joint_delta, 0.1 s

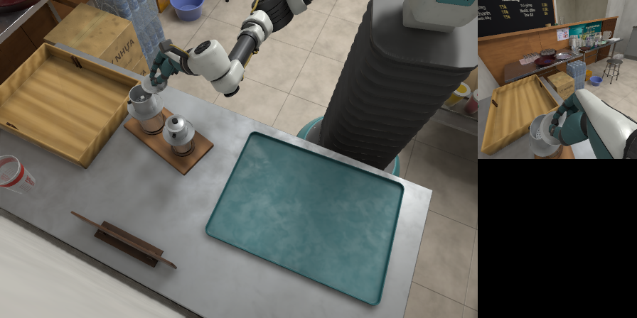R joints 15 55 79 -2 -102 147, 353 -738 231, 33 -60 -73, -87 -48 0, 4, tips 15 33 124, 16 59 126, 7 44 64, -10 43 57, -22 42 52. Torso joints 379. Base. Camera 902 -380 943, -44 -10 -89, -21 98 0

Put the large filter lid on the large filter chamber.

R503493484493511503496t501508498i501493498m500501499r500500500l500500499 B500500500
